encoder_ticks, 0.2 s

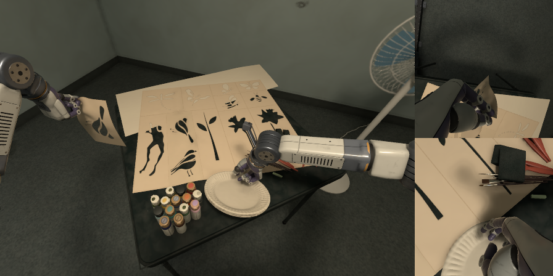R joints 66 49 -95 107 65 -61 134, 481 -134 50, -9 70 -71, 35 -65 -68, 36, tips 21 44 80, 28 98 125, 4 93 125, -10 40 66, -22 39 60. L joints 46 41 -15 95 44 -101 172, 655 373 299, 86 -24 -44, 37 -31 88, 0, tips 14 -42 126, 25 -49 125, 4 -51 121, -10 -40 65, -21 -39 58. Torso joints 664. Base. Head -5 48. Camera 128 -7 664, 67 -6 -74, -9 -100 0
2800,2602,969,3261,2784,1356,3574,36,21,44,80,28,98,125,4,93,125,-10,40,66,-22,39,60,2568,2511,1875,3132,2549,895,4010,0,14,-42,126,25,-49,125,4,-51,121,-10,-40,65,-21,-39,58,664,0,0,2048,1991,2594

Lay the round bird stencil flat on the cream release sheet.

2802,2603,971,3259,2792,1355,3569,45,21,44,81,19,108,123,3,102,124,-10,40,67,-22,39,60,2569,2510,1874,3130,2548,895,4010,0,15,-49,124,23,-45,124,5,-47,118,-10,-40,65,-21,-39,57,664,0,0,2048,1990,2594
